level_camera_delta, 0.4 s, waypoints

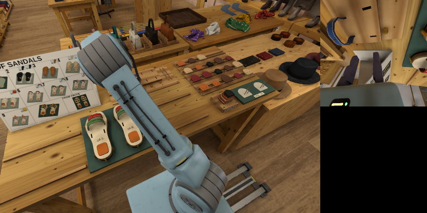R -268 528 616, -18 97 15, 43 21 -88, 36. Base. Camera 626, 0 77 64, 100 0 0

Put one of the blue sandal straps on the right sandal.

R502501581500503488500 B500500500
